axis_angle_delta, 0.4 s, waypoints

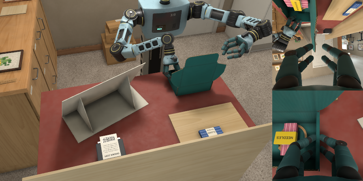R 541 -98 59, 58 1 -82, 1 -100 0, 3, tips 19 -9 130, 19 10 130, -19 10 130, -19 -9 130. L 631 131 264, 18 -91 -37, 98 17 7, 21, tips 19 19 131, 19 -19 131, -19 -19 131, -19 19 131. Base. Camera 1436 -525 975, -67 16 -72, 24 97 0

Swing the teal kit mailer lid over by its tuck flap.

right position: 0.0 0.0 0.0; rotation: 0.95 -0.31 -0.06 0.2; gripper: 0.0; thumb: 0.0 2.6 -1.6; index: 0.0 -4.0 -3.2; middle: 0.0 -4.0 -3.2; ring: 0.0 3.8 -3.0
left position: -0.4 -5.5 -2.2; rotation: -0.35 -0.94 0.01 0.4; gripper: 2.2; thumb: 0.0 0.0 0.0; index: 0.0 -0.1 0.0; middle: 0.0 0.0 0.0; ring: 0.0 0.0 0.0
base: 0.0 0.0 0.0
